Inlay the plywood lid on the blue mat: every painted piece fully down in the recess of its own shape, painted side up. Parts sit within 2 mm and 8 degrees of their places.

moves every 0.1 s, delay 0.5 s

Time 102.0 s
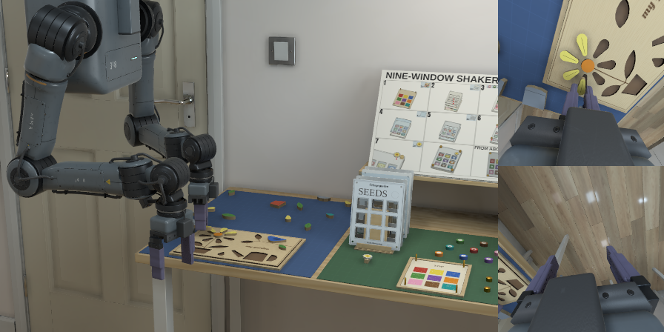C515 R461669644500600500445500416094e377622678 L471676729500600500486500401015e423624805

L500502500
L500503500
L500504500
L500505500
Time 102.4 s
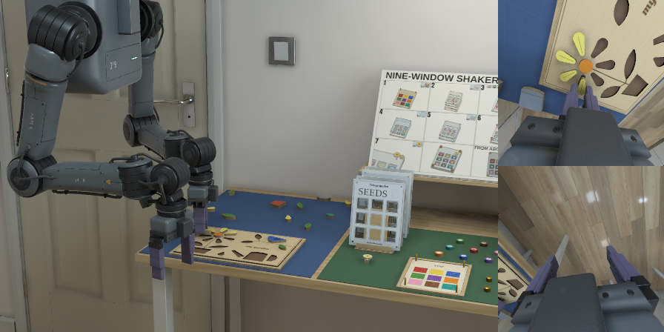C515 R461669644500600500445500416094e377622678 L471677729500600500486500401015e423624805

L500505500
L500504500
hold
L501501500
hold
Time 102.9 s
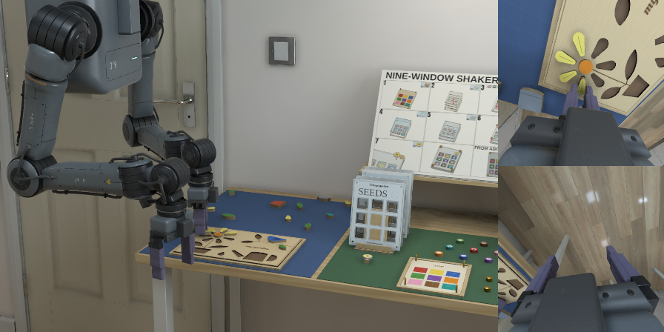C515 R461669644500600500445500416094e377622678 L471679729500600500486500401015e422624804

hold
L500501500500500500510
L500501500500500500507
hold
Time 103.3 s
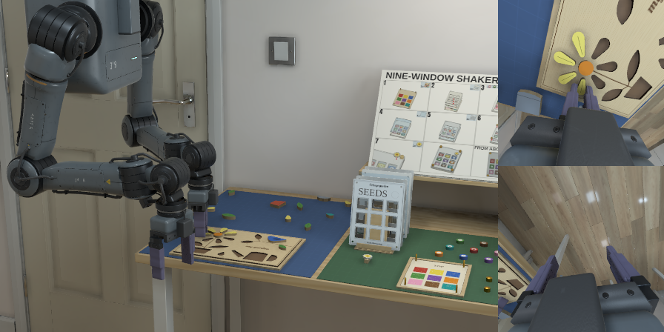C515 R461669644500600500445500416094e377622678 L471680729500600500486500401015e422624804

hold
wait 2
L500499500
L500492500
L500485500500500500508
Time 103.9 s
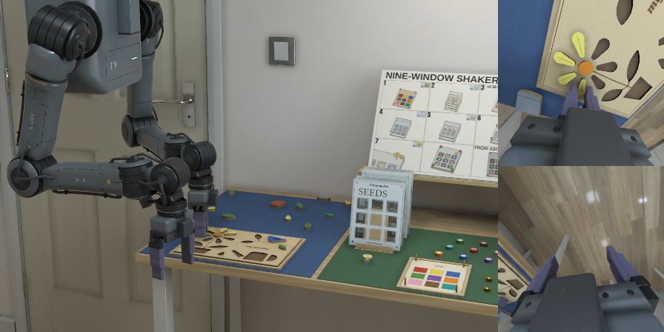C515 R461669644500600500445500416094e377622678 L471680729500600500485500401022e422624804

L500484500
L500489500
L500494500
hold
hold
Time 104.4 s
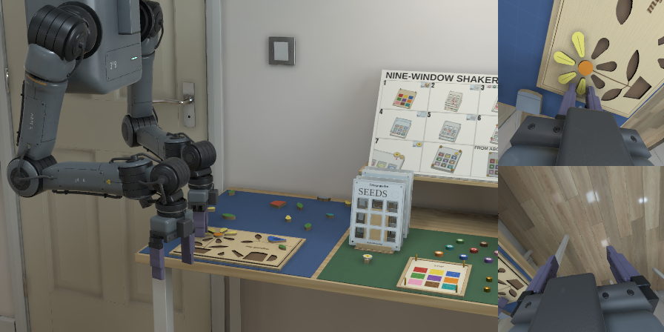C515 R461669644500600500445500416094e377622678 L471678729500600500486500401022e423624805

hold
hold
hold
L501500504500499500500
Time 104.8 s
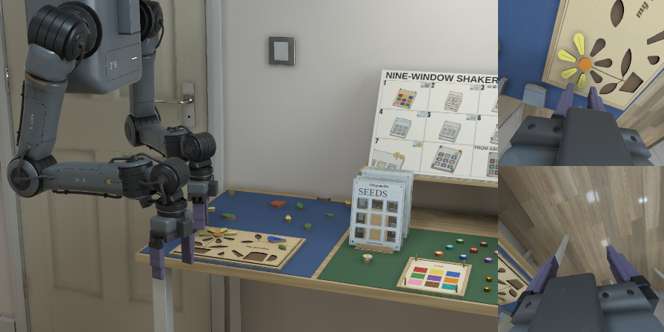C515 R461669644500600500445500416094e377622678 L471674729500600500485500401030e424624806

L502500510500497500500
L504500521500493500500
L506500531500489500500
L508500541500485500500
L509500550500482500500
L511500558500480500500
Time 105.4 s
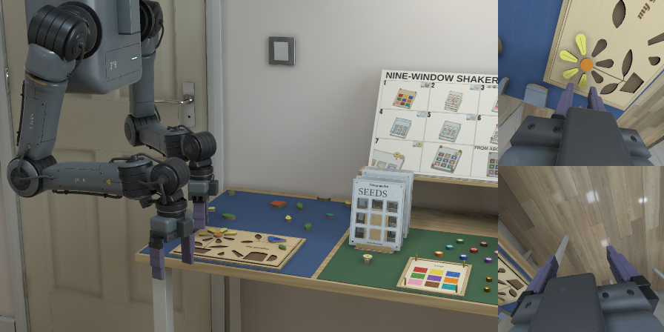C515 R461669644500600500445500416094e377622678 L472673731500600500488500401030e423623807

L512500562500478500500
L513500564501477500500
L513500564501477499500
L514500564501477499500
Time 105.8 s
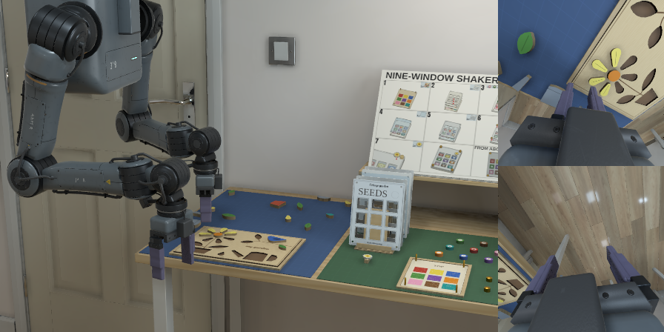C515 R461669644500600500445500416094e377622678 L474673746500600500506500400030e417621811

L513500565501477500500
L513500565501477500500e507507475
L513501564501477500500e517509481
L512501560501478500500e523510488
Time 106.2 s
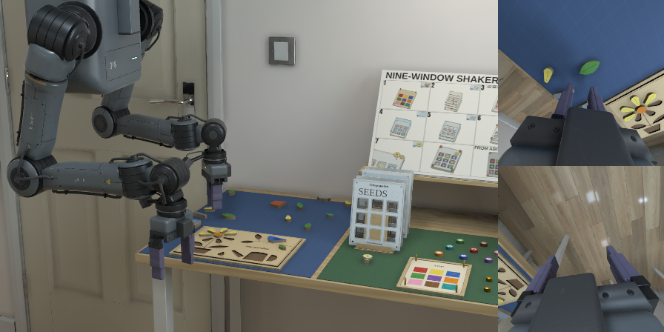C515 R461669644500600500445500416094e377622678 L479673773500600499538500407030e400618810

L512501554500480500500e526509495
L510502544500484500500
L508502534501488500500
L505502523501492500500
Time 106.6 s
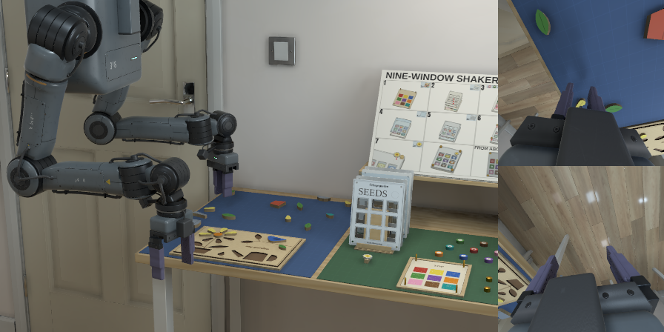C515 R461669644500600500445500416094e377622678 L484673802500600500568500426030e396619796

L503502514500495500500
L502504506
L501505501
L500503499501500500500
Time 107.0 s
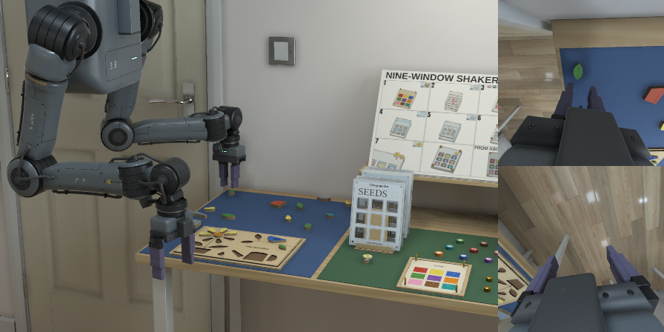C515 R461669644500600500445500416094e377622678 L488674825500600500586500449030e409623793

hold
hold
hold
L501505500500501500500
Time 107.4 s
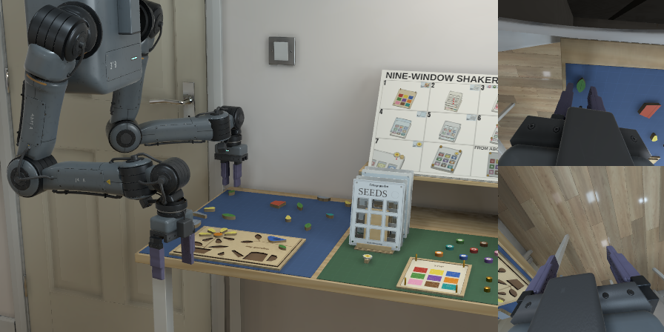C515 R461669644500600500445500416094e377622678 L489675829500600499588500453030e412624792

L501511500500502500500
L500512499500502500500
L500510499
L500507500
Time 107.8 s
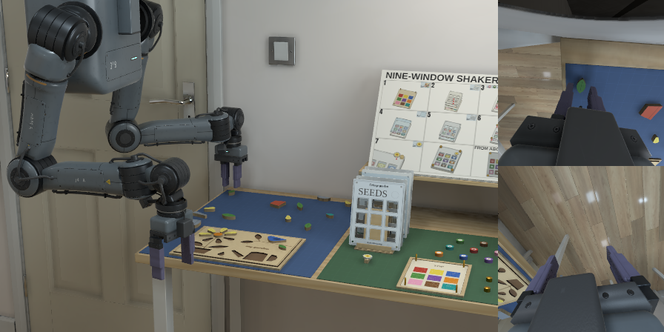C515 R461669644500600500445500416094e377622678 L489676829500600500588500453030e411624792

L500503501500500500470
hold
hold
hold
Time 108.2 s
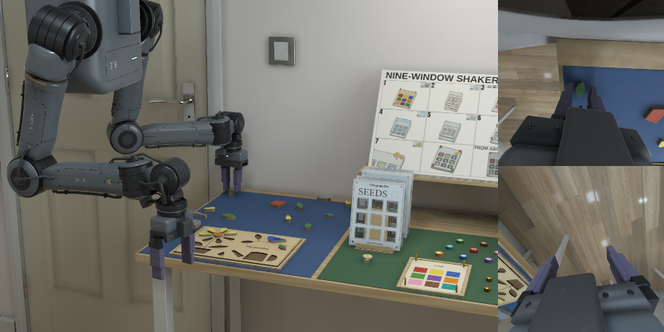C515 R461669644500600500445500416094e377622678 L489680829500600500587500451030e413624788

hold
hold
L500498500
L500491500
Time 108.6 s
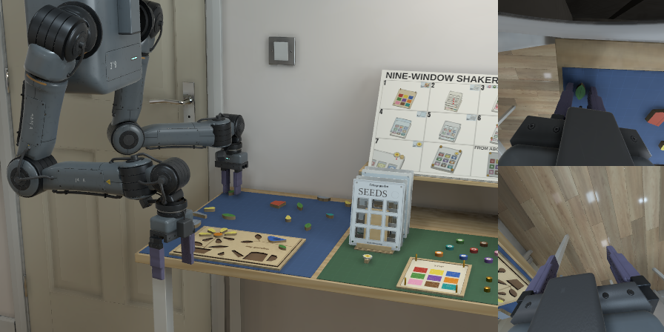C515 R461669644500600500445500416094e377622678 L489681829500600500587500451025e414624788

L500484499
L501485496500501500500
L501490491500503500500
L502493481499505500500
L503494472499507500500
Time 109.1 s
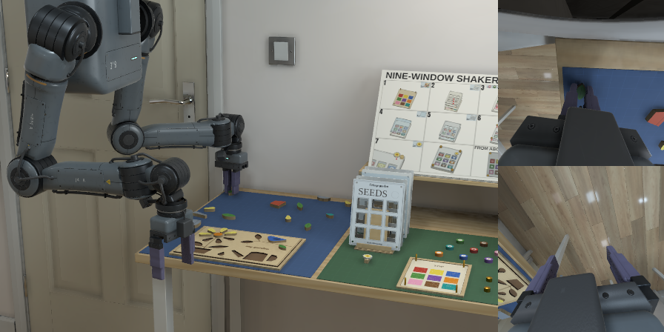C515 R461669644500600500445500416094e377622678 L489681829500600500587500451017e414624788

L504495462500509500500
L505495453500512500500
L505497444500514500500
L506498437499516500500
